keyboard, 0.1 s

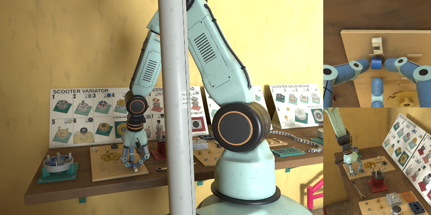R -104 379 818, -7 97 23, -98 -12 18, 26, tips 0 -21 146, 18 10 147, -18 11 146. Base. Camera 411, 0 20 98, 100 -1 0

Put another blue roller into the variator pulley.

> x2 thumb 0 2 -1 index -3 -2 -1 middle 2 -1 0
